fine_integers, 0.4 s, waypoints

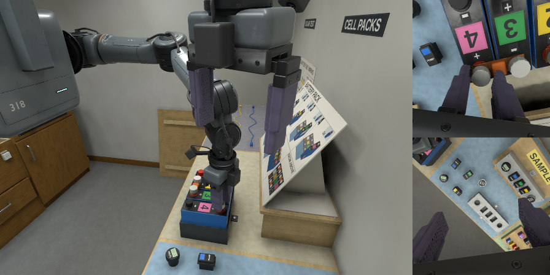R 604 -217 452, 2 6 -100, 85 -53 -2, 94. L 560 -6 131, 0 0 -100, 43 90 0, 31. Base. Camera 621 -468 563, -19 87 -45, 98 20 -2
60371,-21737,45161,-27063,-15077,-698,9400,55953,-565,13084,6865,30651,-36,3056,0,0,0

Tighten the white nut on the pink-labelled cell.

60358,-21734,45290,-27070,-15079,-701,9400,56011,-571,13252,2003,31361,-12,1771,-1,21,0
